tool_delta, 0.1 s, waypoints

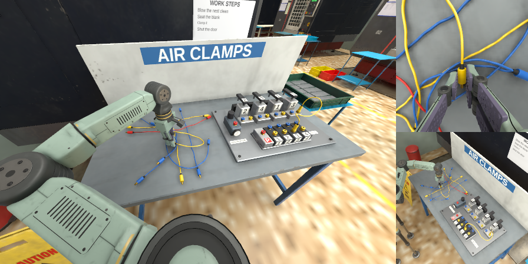R -126 467 423, 6 100 -2, -35 0 -94, 13. Base. Head -4 44. Camera 493, 0 69 72, 100 0 0

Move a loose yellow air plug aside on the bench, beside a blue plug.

R500500492500500500487 B500500500 E498497
